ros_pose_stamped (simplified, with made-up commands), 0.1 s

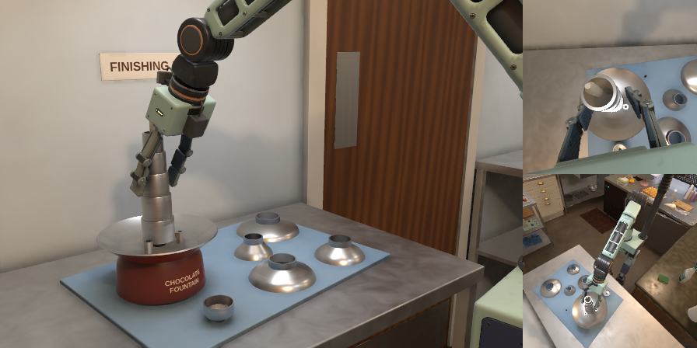R 673 187 223, 49 6 -87, 13 -99 1, 69. Base. Camera -83 669 444, 69 -69 -24, -71 -71 -1
pose: {position: {x: 0.6733, y: 0.1868, z: 0.2233}, orientation: {x: -0.965, y: -0.065, z: -0.254, w: 0.014}}
gripper: {position: 0.0690}
base: {forward: 0.0000, left: 0.0000, turn_left: 0.000}

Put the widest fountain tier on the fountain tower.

pose: {position: {x: 0.6662, y: 0.1854, z: 0.2243}, orientation: {x: -0.965, y: -0.064, z: -0.253, w: 0.014}}
base: {forward: -0.0002, left: -0.0002, turn_left: 0.000}
